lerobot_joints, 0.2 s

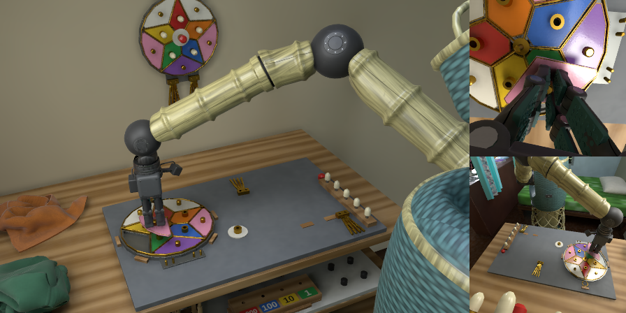R joints 123 -9 50 76 -40 -64 -6, 749 255 871, -2 0 -100, -91 42 2, 7. Torso joints 487. Camera -221 667 1626, 72 -49 -49, -58 -81 -3
{"j1.pos": 123.0, "j2.pos": -8.7, "j3.pos": 50.2, "j4.pos": 75.6, "j5.pos": -40.4, "j6.pos": -64.0, "j7.pos": -5.6, "grip.pos": 7, "t1.pos": 486.8}

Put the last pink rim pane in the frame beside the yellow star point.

{"j1.pos": 121.1, "j2.pos": -12.7, "j3.pos": 49.3, "j4.pos": 69.0, "j5.pos": -38.5, "j6.pos": -65.1, "j7.pos": -2.5, "grip.pos": 0, "t1.pos": 486.9}
